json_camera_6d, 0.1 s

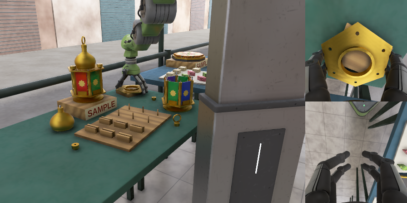R 624 -210 1241, 0 94 33, -90 -15 41, 28, tips 19 -22 146, 18 22 146, -18 22 146, -18 -22 146. L -113 -60 1372, 0 94 34, -93 -12 34, 126, tips 19 78 144, 18 -78 143, -18 -78 143, -18 79 143. Base. Camera 422, 0 -94 -34
{"right": {"position": [0.624, -0.210, 1.241], "rotation": [-0.438, 0.301, -0.847, -0.899, -0.148, 0.413], "gripper": 0.028, "thumb": [0.019, -0.022, 0.146], "index": [0.018, 0.022, 0.146], "middle": [-0.018, 0.022, 0.146], "ring": [-0.018, -0.022, 0.146]}, "left": {"position": [-0.113, -0.060, 1.372], "rotation": [-0.361, 0.315, -0.878, -0.933, -0.121, 0.340], "gripper": 0.126, "thumb": [0.019, 0.078, 0.144], "index": [0.018, -0.078, 0.143], "middle": [-0.018, -0.078, 0.143], "ring": [-0.018, 0.079, 0.143]}, "base": [0.000, 0.000, 0.000]}

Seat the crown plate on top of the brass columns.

{"right": {"position": [0.624, -0.210, 1.242], "rotation": [-0.438, 0.300, -0.847, -0.899, -0.147, 0.413], "gripper": 0.029, "thumb": [0.018, -0.023, 0.146], "index": [0.018, 0.023, 0.146], "middle": [-0.018, 0.023, 0.146], "ring": [-0.018, -0.022, 0.146]}, "left": {"position": [-0.113, -0.065, 1.371], "rotation": [-0.360, 0.315, -0.878, -0.933, -0.120, 0.340], "gripper": 0.125, "thumb": [0.019, 0.061, 0.149], "index": [0.018, -0.049, 0.151], "middle": [-0.018, -0.048, 0.151], "ring": [-0.018, 0.047, 0.151]}, "base": [0.000, 0.000, 0.000]}
